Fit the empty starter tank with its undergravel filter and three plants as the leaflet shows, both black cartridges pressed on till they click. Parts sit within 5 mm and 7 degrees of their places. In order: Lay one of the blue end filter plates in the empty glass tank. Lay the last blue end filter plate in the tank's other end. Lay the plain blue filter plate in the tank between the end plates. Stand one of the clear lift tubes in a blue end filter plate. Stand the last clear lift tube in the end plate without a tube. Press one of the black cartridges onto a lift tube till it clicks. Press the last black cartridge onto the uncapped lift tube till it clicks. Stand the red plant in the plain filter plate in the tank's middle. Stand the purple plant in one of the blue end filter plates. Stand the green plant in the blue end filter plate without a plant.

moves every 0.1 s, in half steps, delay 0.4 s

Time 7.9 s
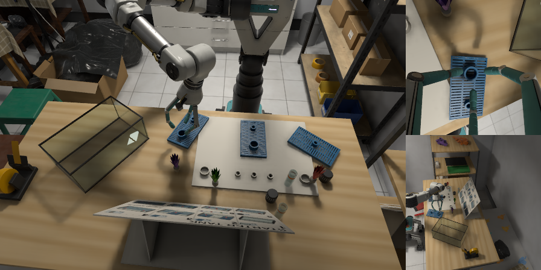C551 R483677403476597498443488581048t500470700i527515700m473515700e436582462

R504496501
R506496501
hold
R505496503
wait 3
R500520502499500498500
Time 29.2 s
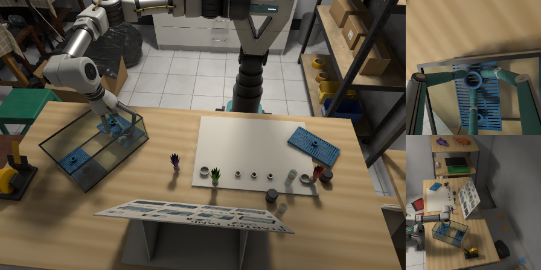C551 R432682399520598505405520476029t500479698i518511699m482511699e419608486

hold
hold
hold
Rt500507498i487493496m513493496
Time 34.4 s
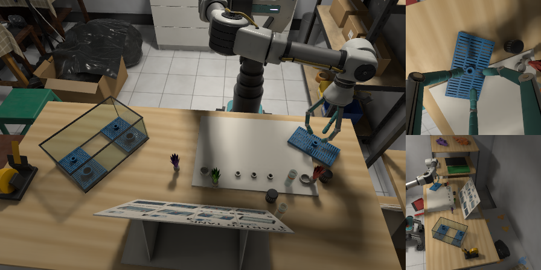C551 R604675391494598483420485442043t500472700i524514699m476514699e521595418

hold
R499498504
R497500503
hold
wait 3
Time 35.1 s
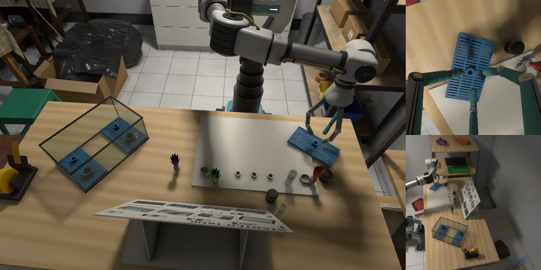C551 R605676391494598483420485443043t500472700i524514699m476514699e522595418

R502512500t500501500i498499500m501499500
R502526500t500507498i492495498m508495498
R501544502t500502500i498499500m502499500
R501554502t500504499i495497499m505497499
R500550502t500499501i502501501m498501501
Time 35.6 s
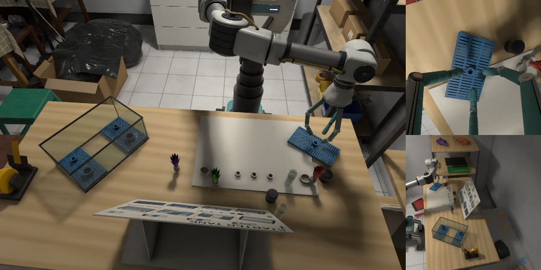C551 R604676391494598483420485443043t500472700i524514699m476514699e521595418

R501540502
R501524502
hold
hold
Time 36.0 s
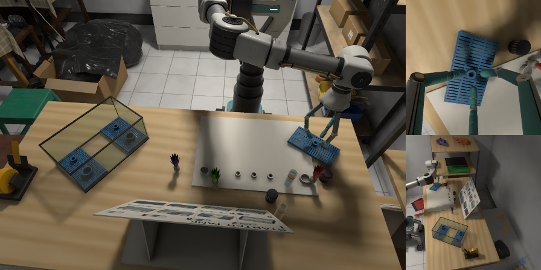C551 R604682391494598483420485443033t500476699i519511699m481511699e522598418

hold
hold
Rt500505500i496498500m504498500
hold
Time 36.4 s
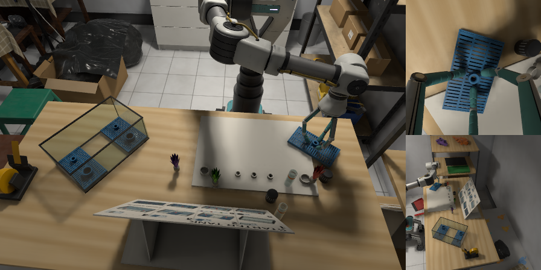C551 R604687391494598483419485443035t500476699i521512699m479512699e522601417

Rt500505500i496498500m504497500
Rt500505500i496498500m504497500
Rt500505500i496498500m504498500
Rt500505500i496498500m504498500
Rt500505500i496497500m504498500
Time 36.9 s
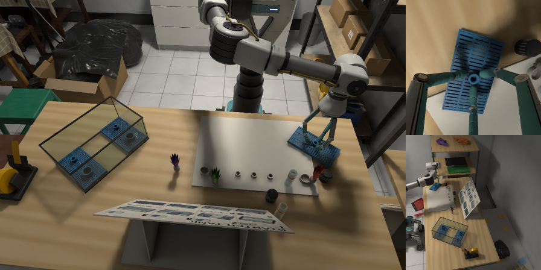C551 R604687391494598483420485443028t500480699i518510699m482511699e522601417

Rt500501500i499499500m501500500
Rt500507497i490494496m509494496
Rt500514494i481489492m518489492
Rt500520492i475485489m524486489
Rt500519493i477486489
R500488502t500512496i484489493m516490493
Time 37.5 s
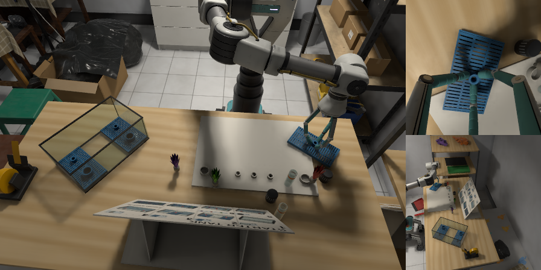C551 R604687391494598483420485443018t500486700i514509700m487508700e522601417

R496470501
R477454501i485489493
R447452500500500502500
R410456499501500502500e415468502
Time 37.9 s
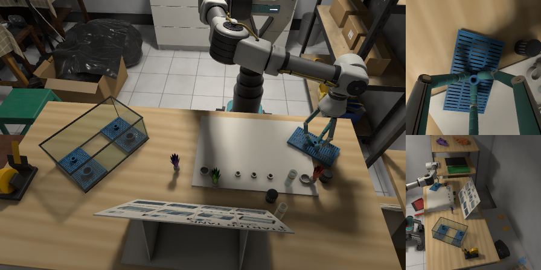C551 R604687391494598483420485443014t500488699i512508699m488508699e522601417

R377460499503500503500e388470506
R354464498505500503500e365474513
R344464500505500503500m515489494
R337466500507500504500
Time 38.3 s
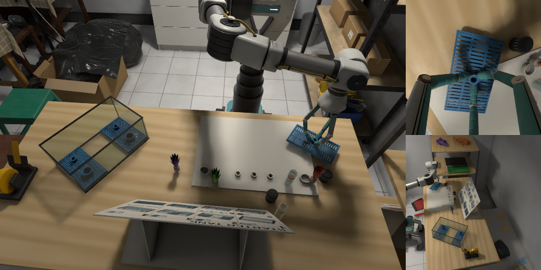C551 R601682391494598483420485443015t500487699i512508699m489508699e518598418

R337466500
R336466498507500504500
R338466498
R338466498507500506500
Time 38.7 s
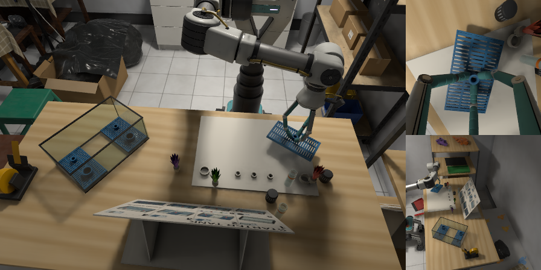C551 R583677390493598484420485442015t500487699i512508699m489508699e499593419

R337466500e374492571
R337466500507502506500e383492575
R337464500
R338464498505500503500
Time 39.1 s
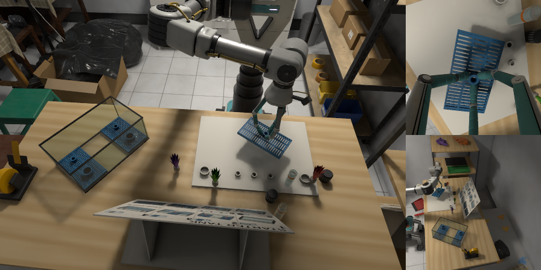C551 R553671390492599488420486442015t500487699i512508699m488507699e475591426

R338466498507500504500
R336466498
R336466498505500505500e422504584
R338466498505500505500i485488493m515489493
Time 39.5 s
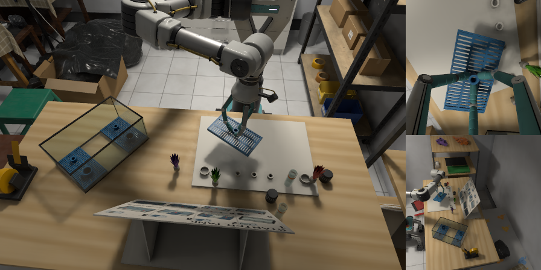C551 R530667389490599490420486441015t500487699i512508699m488507699e456590438

R338466498505500505500
R338464498505500505500
R337464500505500505500
R337464500505500503500e461508561
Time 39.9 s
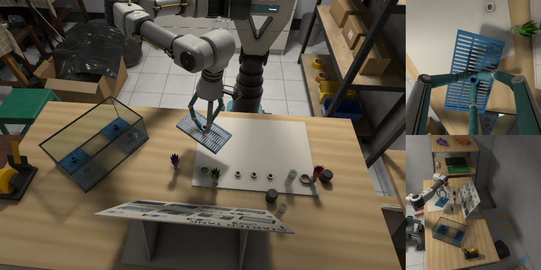C551 R500661389489599493420487441015t500487699i512508699m488507699e441591451

R338464498505500503500e470502555
R336464498505502505500
R337466500505500505500
R337466500505500505500
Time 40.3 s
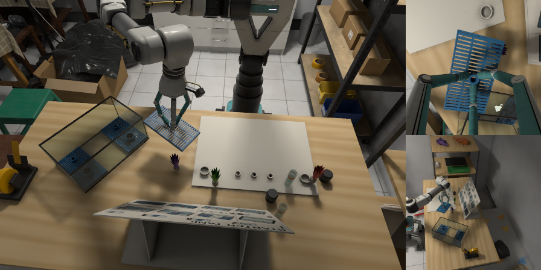C551 R477657388487599496421487441015t500487699i512507699m488507699e432592463

R337464500505500505500
R342468499505500505500t500514496i484489493m516488493
R350474499505500505500t500513496m515489494
R377490499t500515495i482488492m517487492
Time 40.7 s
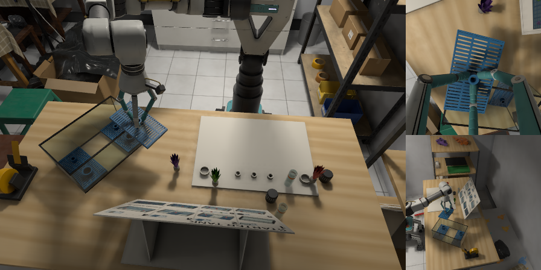C551 R447651388485599499421488440015t500487699i512507699m488507699e427593471

R416508500t500517494i480487491m520487491
R452518501501500502500t500519493i478486490m522485490
Rt500513496i486489494m515489494
Rm514489494
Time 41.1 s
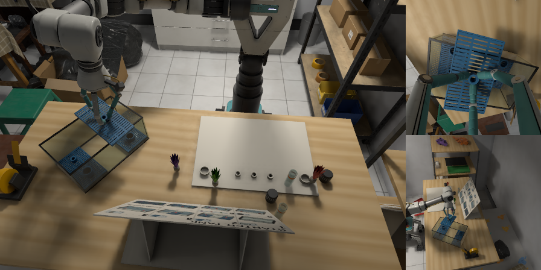C551 R421646388484599502421488440015t500486699i512507699m488507699e426593474

R501500502500500502500
Rt500514495
hold
hold
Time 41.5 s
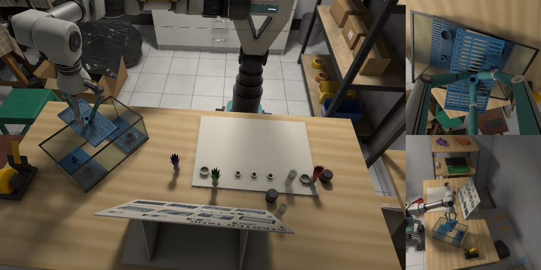C551 R409648388483598504421488440014t500486699i512507699m489506699e426594473

hold
hold
R506494501
hold
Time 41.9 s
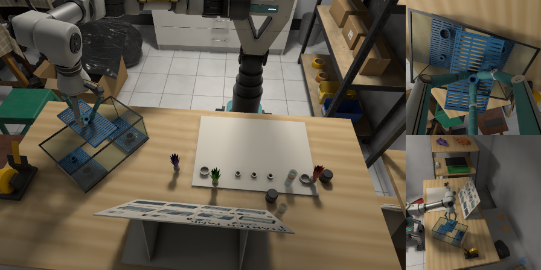C551 R409649388482598504421488440015t500486699i512507699m488506699e426594473

hold
R503512505498506500500e500504502
R502532507496510499500e492512506
R502558507e489520510
R503574505497506497500
R501584504494502492500
R497588505489500485500
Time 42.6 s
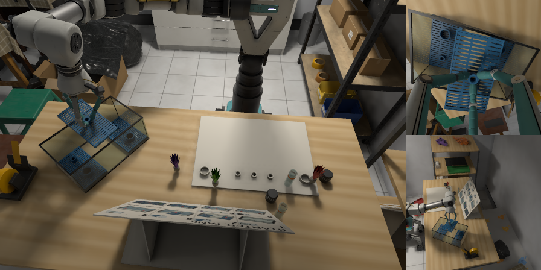C551 R410649387482598503421488440015t500486699i512507699m488506699e426594473

R491590510481500477500
R489588512479500468500
R487584509486502466500
R491576504499502469500
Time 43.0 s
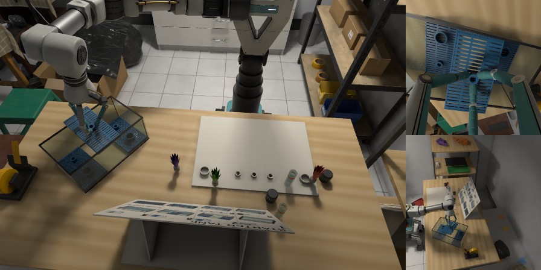C551 R410660388484599502418488444015t500486699i512507699m488506699e424597476

R494566501506500477500
R499552498508500485500i486489494m513488494
R498536500501500494500
R500522500495500503500
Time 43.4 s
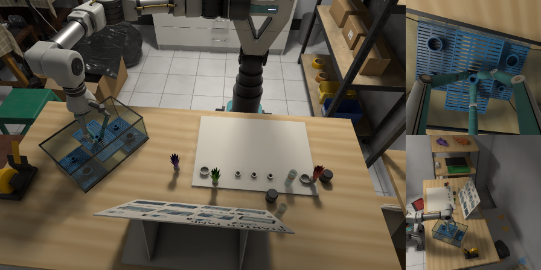C551 R409675389499600493417495445015t500486699i512507699m488506699e420605483

R503516503487500509500
R508514508482500514500
R508510510485500513500
hold
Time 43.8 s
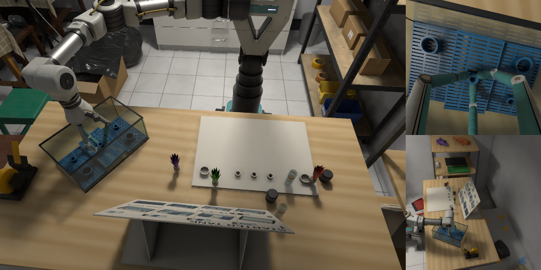C551 R408684388509600496417505445015t500486699i512507699m488506699e421609479

hold
hold
hold
hold
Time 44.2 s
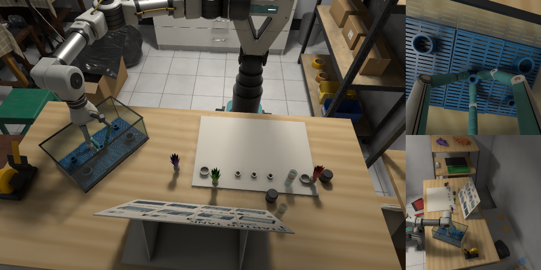C551 R408687388503599489417497445015t500486699i512507699m488506699e419611486

R502496500t500507498i493494497m507494497
Rt500499500i500500501m500500501
Ri501501500m499500500
Rt500499500i501501500m499501500
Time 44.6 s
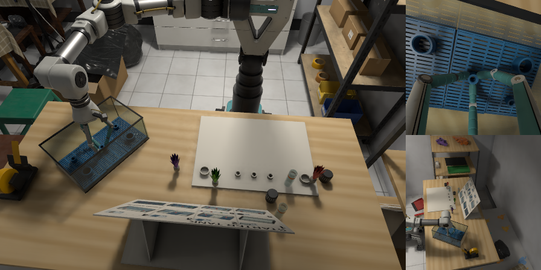C551 R408688388502599487417495445015t500486699i512507699m488506699e419611487

Rt500499500i501501499m498501499
Rt500498500i502501500
Rt500494500i506503500m494504500
hold
Rt500496500
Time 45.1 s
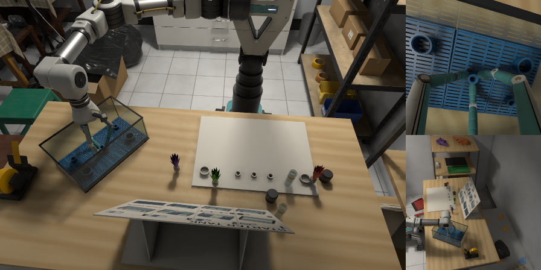C551 R408688388502599487417495445019t500484700i514508700m487507700e419611487

hold
R503488505
R502472507
R502444509
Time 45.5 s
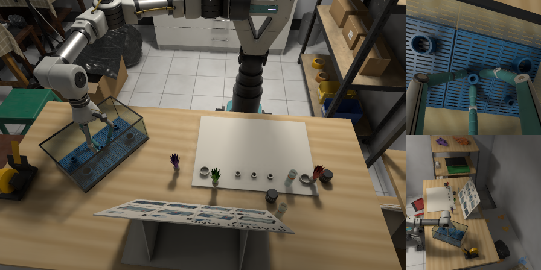C551 R408688388502599487417495445031t500478700i519511699m481510699e419611487

R502414509
R502388509e502468499
R506374510e504462493
R522374503496500501500
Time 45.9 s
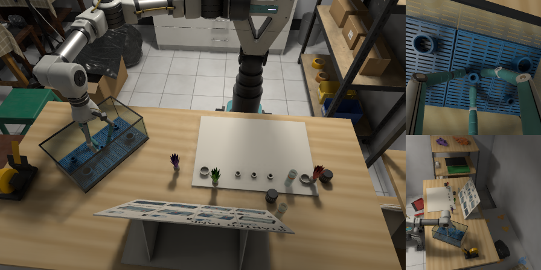C551 R408686389502599487417495445033t500477700i520511699m480511699e419610487

R549384491491500502500
R584406477485500505500
R616436464478500507500
R639464453471500508500
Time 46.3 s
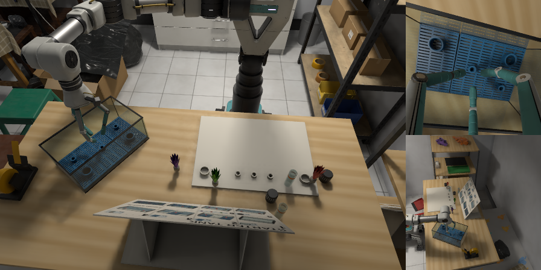C551 R408669390502599487417494445033t500477700i520511699m480511699e419606488

R650484448470500507500
R657496445468498507500e503496488
R660502444468498507500e508494477
R660504444468498507500e513488462
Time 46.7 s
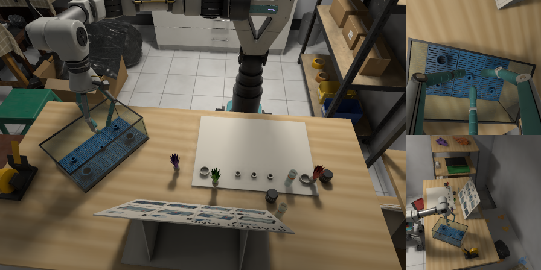C551 R421655385499598478417487446033t500477700i520511699m480511699e419602489

R660504442470498505500
R660506442474498504500
R659504439479498503500
R659504439481498502500e548478404
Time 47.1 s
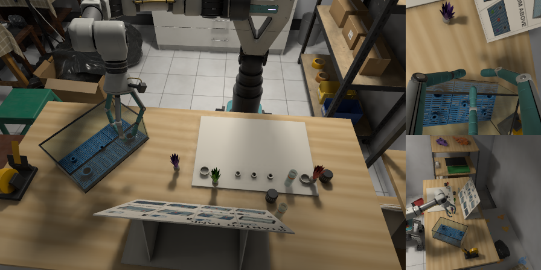C551 R445654375495592461418474449033t500477700i520511699m480511699e420601487

R659504439485498501500
R659504439490498500500
R657502439
R657502437497498497500
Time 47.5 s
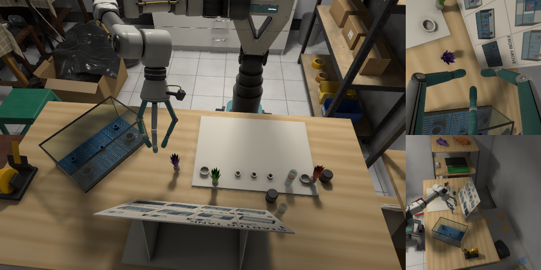C551 R470655364493586449419465453033t500477700i520511699m480511699e424599476

R657502437501496496500e598488390
R657502437503496495500e605490396
R656500435508496494500e612494401
R656500435510496492500e624504402
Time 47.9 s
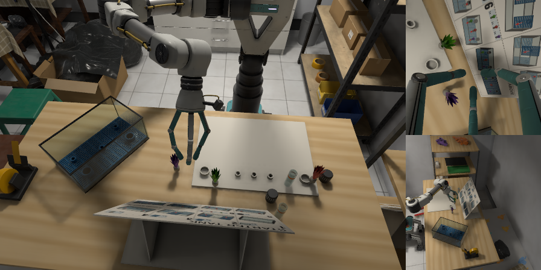C551 R494656353493583445420462454033t500477700i520511699m480511699e434595458

R656500435512496493500e631508410
R656502435514496491500e637516418
R653504436514496491500e643518427
R642514439513496491500
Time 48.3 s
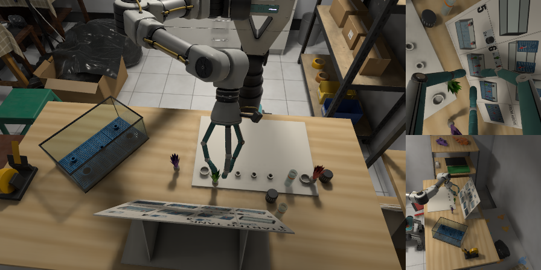C551 R519657343496585447419466451033t500477700i520511699m480511699e451592440

R628530446510496492500
R601544458508496494500
R566554475
R536548488
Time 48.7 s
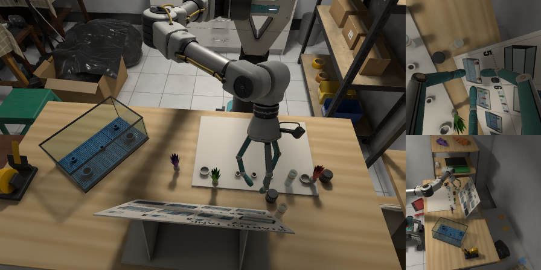C551 R544658332501589455419474447033t500477700i520511699m480511699e474593426

hold
hold
hold
R501500502
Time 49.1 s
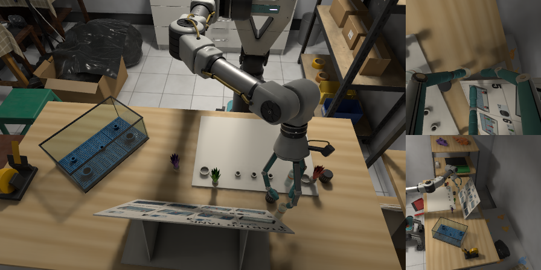C551 R559664326504591459419479445033t500477700i520511699m480511699e492599419

hold
hold
hold
hold
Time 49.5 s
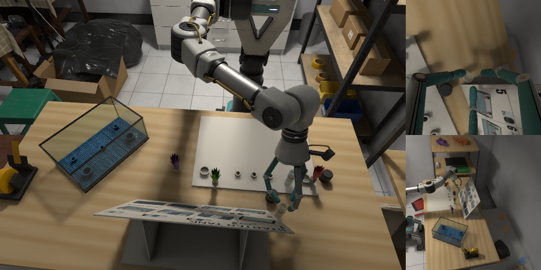C551 R561668326505591459419479445033t500477700i520511699m480511699e493601419

R501498502
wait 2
R501512502t500496500i504503500m496503500
R500526502
R500544502502500500500i503502500
R500552500t500499500
R502548500
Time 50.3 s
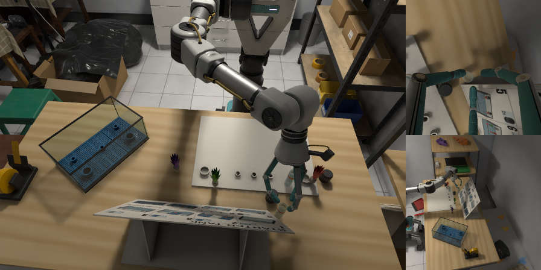C551 R560668326505591459419479445033t500477700i520511699m480511699e493601419

R501538502
R501522502
R501510502
hold
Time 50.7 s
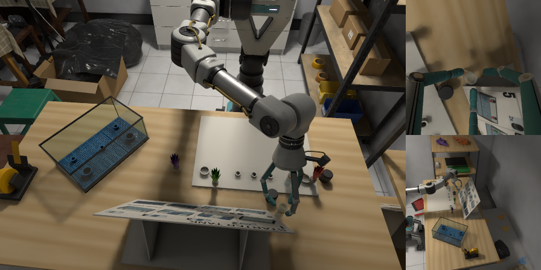C551 R560675325505591459419480444042t500473700i524514699m476514699e493604418

hold
hold
hold
Rt500505500i496497500m504498500
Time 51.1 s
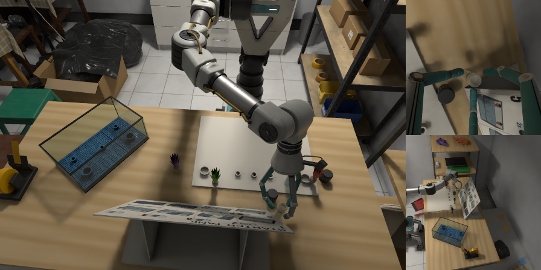C551 R560679326505591460419480444042t500472700i524514699m476514699e493606418

hold
Rt500505500i496498500m504498500
Rt500505500i496498500m504497500
Rt500505500i496498500m504497500
Rt500505500i496498500m504498500
Rt500505500i496498500m504498500
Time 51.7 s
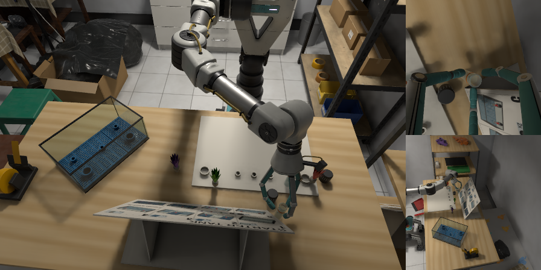C551 R560679326505591460419480444037t500475700i522512699m478513699e493607418

Rt500501500i496497500m501500500
Rt500504498i495496498m505496498
Rt500511496i487492495m513492495
Rt500517494i481489492m521488492
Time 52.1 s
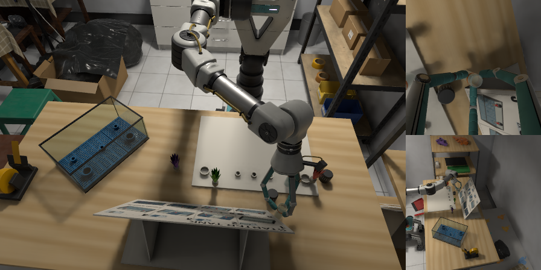C551 R560679326505591460419480444025t500482700i516510699m483510699e493607418

Rt500517494i481489492m521488491
R501486502
R501466502t500515495i481489492
R490442506498502501500
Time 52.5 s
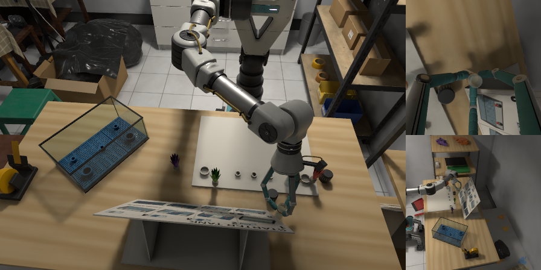C551 R560679326505591460419480444021t500484699i514508699m484509699e493607418

R469426511496502501500m520487492
R436428520493504504500
R398442529490504506500
R370456537488504507500
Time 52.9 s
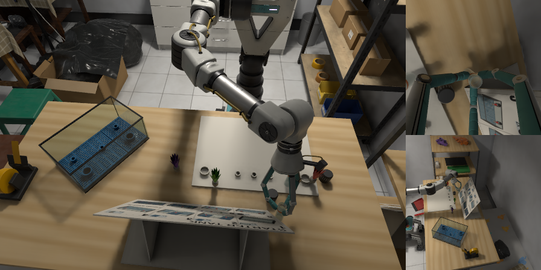C551 R560678326505591460419480444019t500485699i514508699m485509699e493606418

R350464540486506507500
R346468543486506507500
R346470543486506507500
R348470544486506507500i483488493m522488491
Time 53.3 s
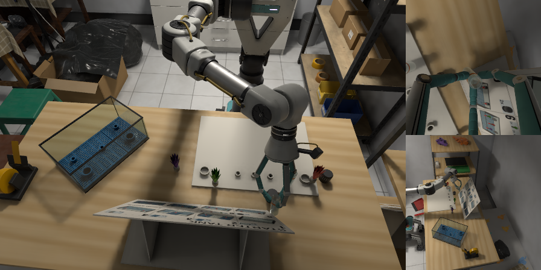C551 R552667328503590456419477446019t500485699i513509699m484508699e485599421

R348470542488506507500e389488584
R348468542490506506500
R346470541493506504500
R344470541495506503500
